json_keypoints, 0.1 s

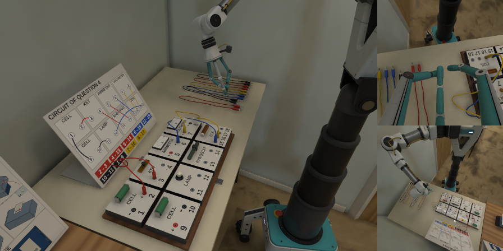R 400 -276 137, -39 24 -89, 78 60 -18, 20, tips 0 -2 198, 23 13 199, 18 -10 178. Base. Camera 444 753 711, 9 -79 -60, -99 -12 0
{"arm": {"points": [446.3, -304.9, 244.1, 384.0, -288.3, 140.9, 415.6, -264.1, 133.7], "thumb": [0.0, -1.9, 198.0], "index": [23.4, 13.4, 199.0], "middle": [18.1, -10.5, 178.2]}, "base": [0.0, 0.0, 0.000]}

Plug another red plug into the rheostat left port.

{"arm": {"points": [456.1, -342.8, 201.3, 376.3, -324.5, 111.2, 407.6, -303.7, 96.7], "index": [23.3, 13.4, 198.5], "middle": [17.9, -10.4, 178.4]}, "base": [0.1, 0.0, 0.000]}
